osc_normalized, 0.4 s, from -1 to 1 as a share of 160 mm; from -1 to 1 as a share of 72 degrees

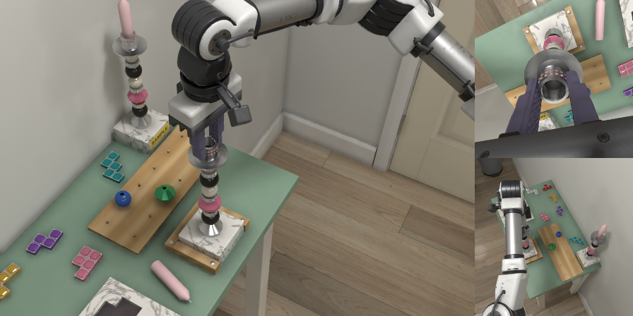R 743 201 269, 1 0 -100, 30 95 0, 28. Camera 447 782 977, 26 -61 -75, -92 -40 1

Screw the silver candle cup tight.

[-0.004, 0.000, -0.007, 0.005, 0.001, -0.690, 0.63]
